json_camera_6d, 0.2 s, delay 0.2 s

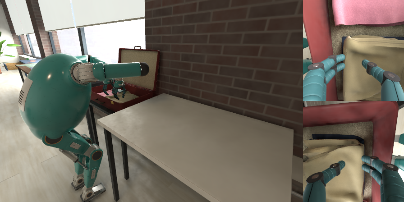R -267 -34 1259, 0 92 38, -70 27 -66, 38, tips 0 -28 145, 12 27 147, -12 27 147. L -388 -77 1370, 0 92 39, 71 -28 65, 39, tips 0 28 146, 12 -28 147, -12 -27 147. Base. Camera 552, 0 -92 -38
{"right": {"position": [-0.267, -0.034, 1.259], "rotation": [0.717, 0.269, -0.643, -0.697, 0.272, -0.663], "gripper": 0.038, "thumb": [0.000, -0.028, 0.145], "index": [0.012, 0.027, 0.147], "middle": [-0.012, 0.027, 0.147]}, "left": {"position": [-0.388, -0.077, 1.370], "rotation": [-0.708, -0.273, 0.651, 0.706, -0.278, 0.651], "gripper": 0.039, "thumb": [0.000, 0.028, 0.146], "index": [0.012, -0.028, 0.147], "middle": [-0.012, -0.027, 0.147]}, "base": [0.000, 0.000, 0.000]}

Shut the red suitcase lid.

{"right": {"position": [-0.268, -0.058, 1.248], "rotation": [0.717, 0.268, -0.644, -0.697, 0.272, -0.663], "gripper": 0.038, "thumb": [0.000, -0.028, 0.145], "index": [0.012, 0.027, 0.147], "middle": [-0.012, 0.027, 0.147]}, "left": {"position": [-0.390, -0.101, 1.359], "rotation": [-0.708, -0.274, 0.651, 0.706, -0.277, 0.652], "gripper": 0.036, "thumb": [0.000, 0.027, 0.146], "index": [0.012, -0.026, 0.147], "middle": [-0.012, -0.026, 0.147]}, "base": [0.000, 0.000, 0.000]}
